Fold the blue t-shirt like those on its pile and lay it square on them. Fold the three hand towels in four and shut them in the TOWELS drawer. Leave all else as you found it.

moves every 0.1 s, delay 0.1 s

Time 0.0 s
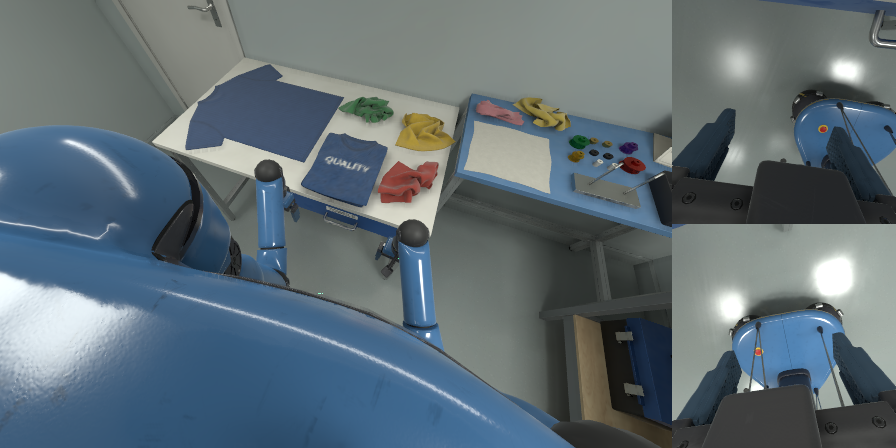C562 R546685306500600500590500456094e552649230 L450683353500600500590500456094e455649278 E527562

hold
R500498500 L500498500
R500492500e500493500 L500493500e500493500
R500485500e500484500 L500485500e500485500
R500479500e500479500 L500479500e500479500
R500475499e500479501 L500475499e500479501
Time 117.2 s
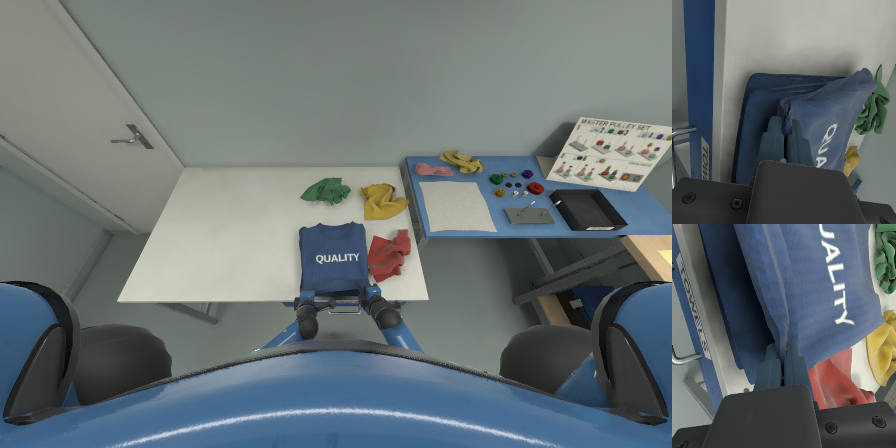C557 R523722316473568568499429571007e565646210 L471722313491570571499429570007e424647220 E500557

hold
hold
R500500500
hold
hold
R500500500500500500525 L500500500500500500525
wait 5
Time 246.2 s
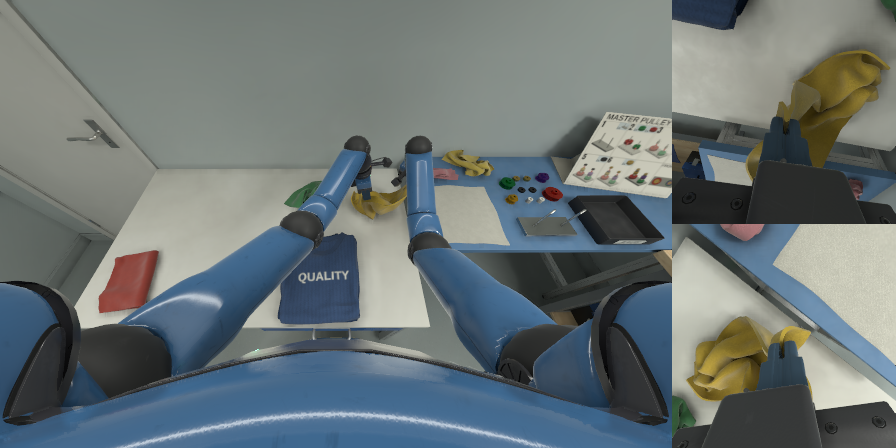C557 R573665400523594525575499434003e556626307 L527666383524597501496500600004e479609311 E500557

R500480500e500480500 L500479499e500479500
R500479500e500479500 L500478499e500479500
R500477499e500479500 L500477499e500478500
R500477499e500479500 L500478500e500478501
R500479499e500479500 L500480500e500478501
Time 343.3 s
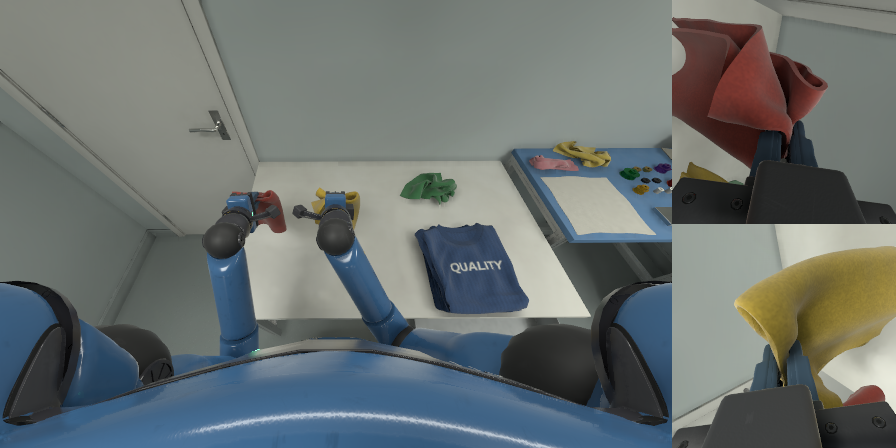C557 R497628352499552586500586448012e539650257 L438628352494547588497412547011e445652240 E500557

hold
hold
hold
hold
hold
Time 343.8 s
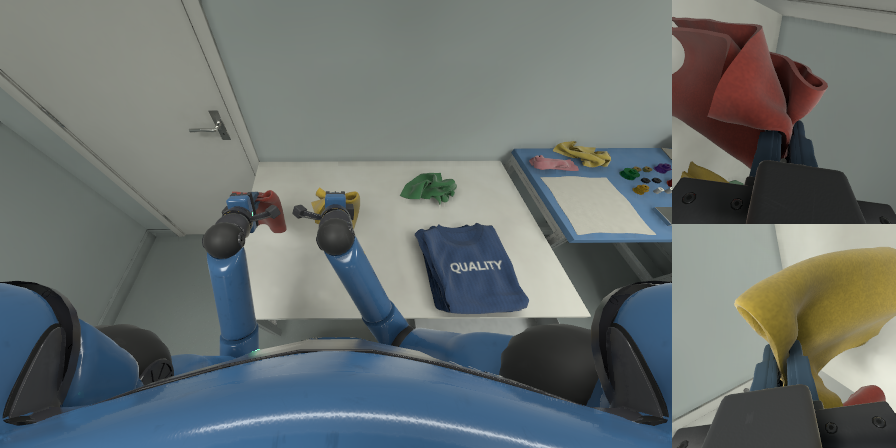C557 R497628352499552586500586448012e539650257 L438628352494547588497412547011e445652240 E500557

hold
hold
hold
hold
hold
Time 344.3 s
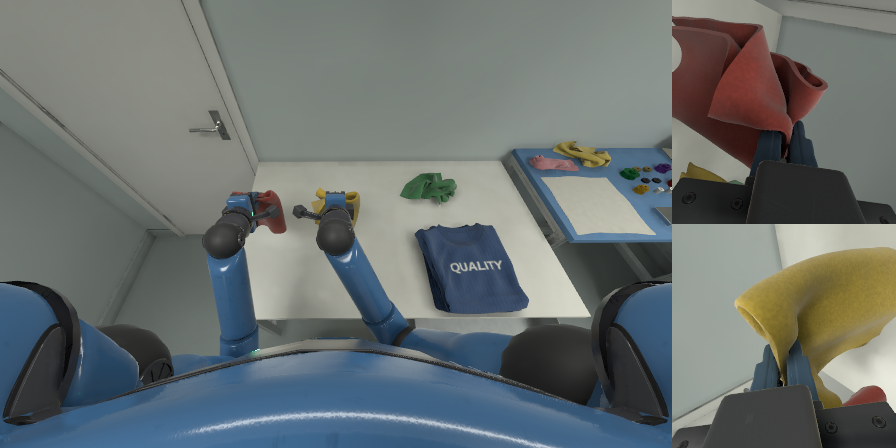C557 R497628352499552586500586448012e539650257 L438628352494547588497412547011e445652240 E500557

hold
hold
hold
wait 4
B500500498
B500500492
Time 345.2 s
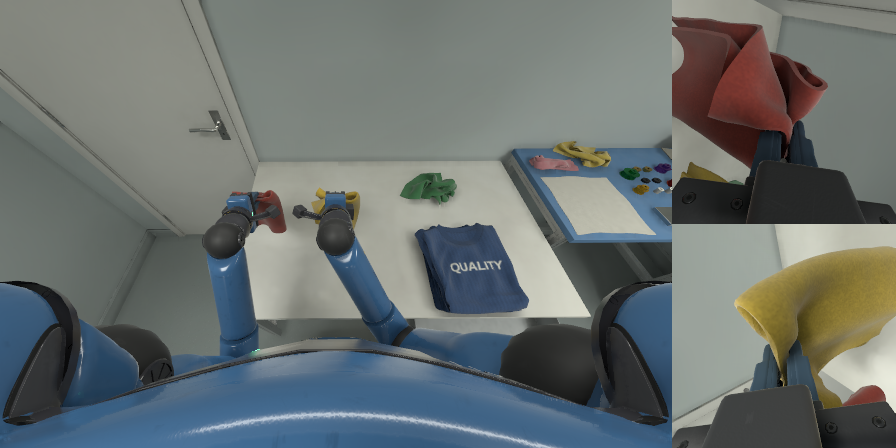C557 R497628352499552586500586448012e539650257 L438628352494547588497412547011e445652240 E500557

B500500484
B500500477
B500500470
B500500462
B500500455
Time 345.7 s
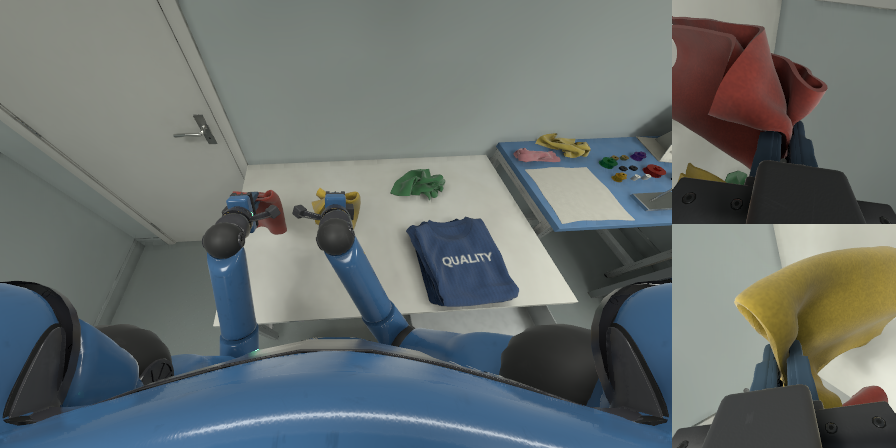C557 R497628352499552586501586448012e539650257 L438628352494547588496412547011e445652240 E500557

B500500449
B500500444
B500500438
B500500433
L500499500500500501500 B500500429
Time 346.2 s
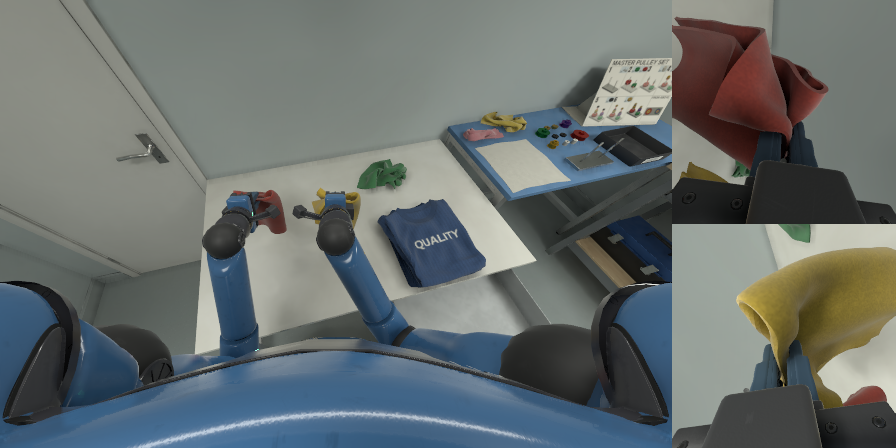C557 R498628352499551586501586449012e539650257 L438628352494547588496412547011e445652239 E500557

B500500425
B500500422
B500500420
B500500419
B500500418
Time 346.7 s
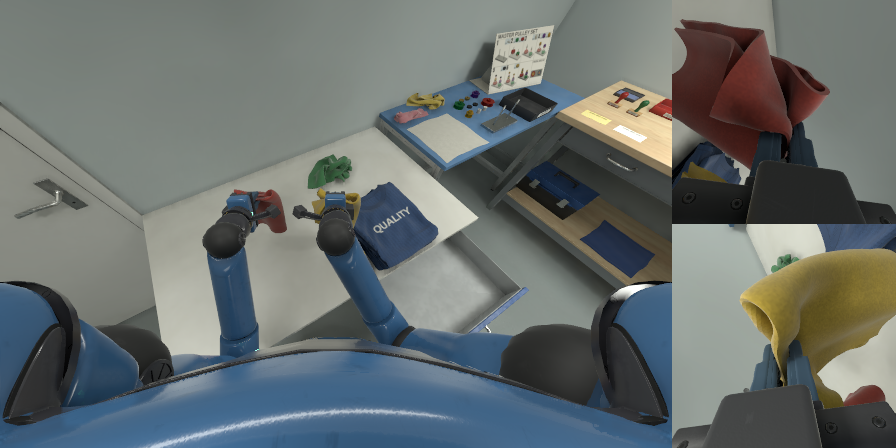C557 R497628352499551586501586449012e539650257 L437628353494547588496412547011e445652240 E500557

B500500417
B500500418
B501500419
B501500421
B500500423
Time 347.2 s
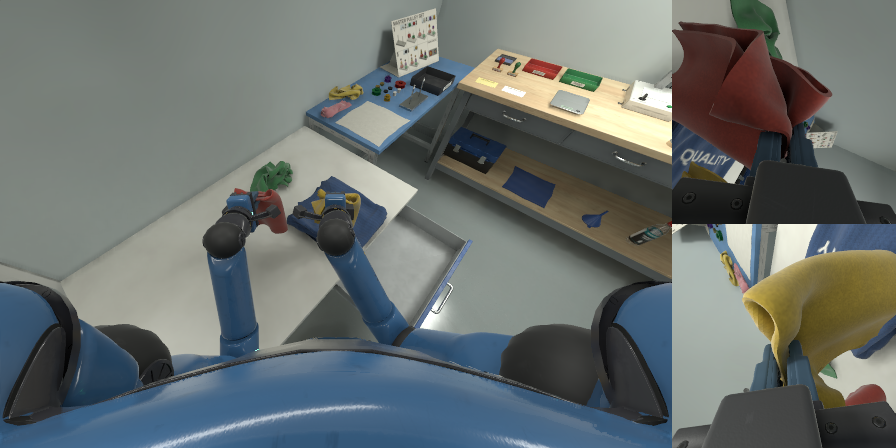C557 R497628352499551586501586449012e539650257 L437628353494547588497412547011e445652240 E500557

L500500499 B500500427
R500499499 B500500431
B500500435
B500500440
B500500446
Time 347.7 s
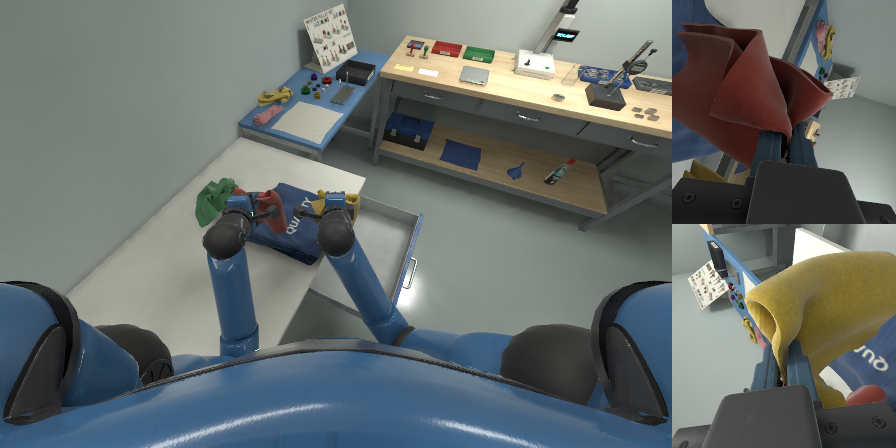C557 R497628352499551586501586449012e539650257 L437628352494547588497412547011e445652240 E500557

B500500452
B500500458
B500500465
B500500472
B500500480
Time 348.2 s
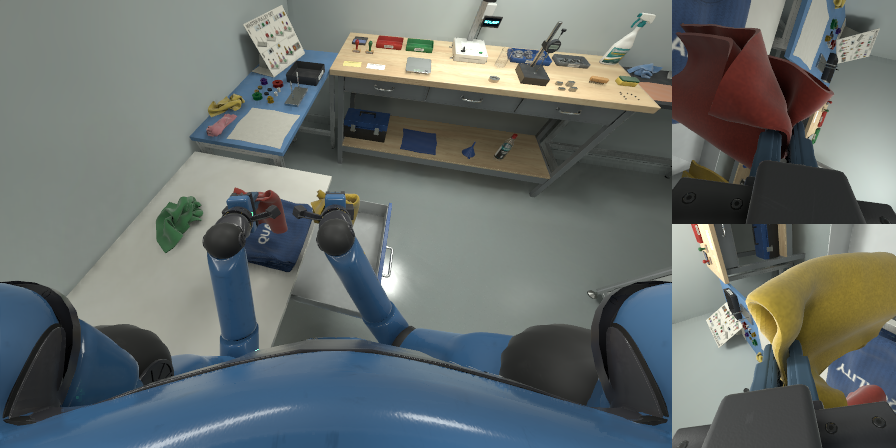C557 R497628352499551586501586449012e539650257 L437628352494547588497412547011e445652239 E500557

B500500487
B500500494
hold
hold
hold
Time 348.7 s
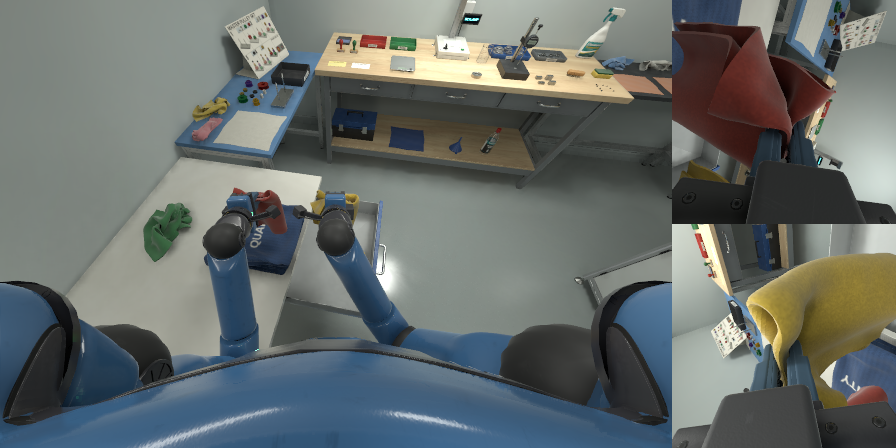C557 R497628352499551586501586449012e539650257 L437628352494547588497412547011e445652239 E500557

hold
hold
hold
hold
hold
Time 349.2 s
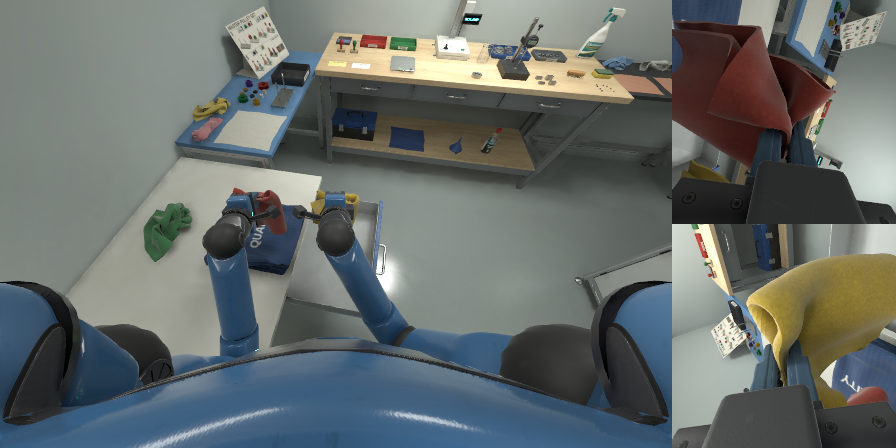C557 R497628352499551586501586449012e539650257 L437628352494547588497412547011e445652239 E500557

hold
hold
hold
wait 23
R503500504
R506500507500501501500
